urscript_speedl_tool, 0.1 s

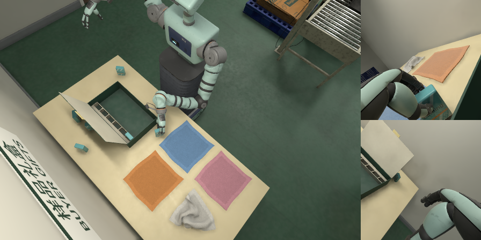R -419 861 966, 0 100 0, -69 0 -72, 81, tips 13 -10 103, 18 89 104, 3 90 105. L -41 1183 453, -14 93 -33, -37 26 89, 20, tips 12 -22 104, 18 -54 105, 3 -54 105. Base. Camera 1257, 7 91 41, 100 -7 0

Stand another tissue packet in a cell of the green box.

speedl(in_tool([0.000, 0.000, 0.000, 0.00, 0.00, 0.00]), a=5) # right
rq_move(0) # right
set_thumb([0.000, 0.000, 0.000]) # right
set_index([0.000, 0.000, 0.000]) # right
set_middle([0.000, 0.000, 0.000]) # right
speedl(in_tool([0.028, -0.026, -0.096, -0.05, 0.04, 0.17]), a=5) # left
rq_move(240) # left
set_thumb([0.000, 0.000, 0.000]) # left
set_index([0.000, 0.000, 0.000]) # left
set_middle([0.000, 0.000, 0.000]) # left
set_base([0.000, 0.000, 0.00])
